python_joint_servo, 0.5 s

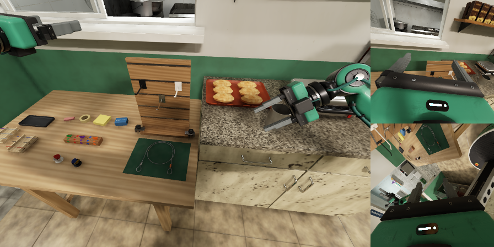R joints 45 68 -28 117 -57 76 74, 476 -249 363, 1 81 -59, -50 -51 -70, 55. L joints 72 71 -38 128 54 -52 -137, 583 295 592, 94 -33 -7, -33 -94 -3, 110. Torso joints 681. Camera 137 -3 676, 72 -3 -69, -4 -100 0
right.servo_j([0.779, 1.182, -0.480, 2.047, -0.990, 1.331, 1.286])
right.gripper.move(0.055)
left.servo_j([1.256, 1.246, -0.655, 2.240, 0.940, -0.904, -2.390])
left.gripper.move(0.110)
torso.move(0.681)

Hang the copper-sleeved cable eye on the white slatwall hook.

right.servo_j([0.315, 1.343, -0.429, 2.177, -0.763, 0.742, 1.390])
right.gripper.move(0.048)
left.servo_j([1.256, 1.245, -0.656, 2.238, 0.939, -0.904, -2.390])
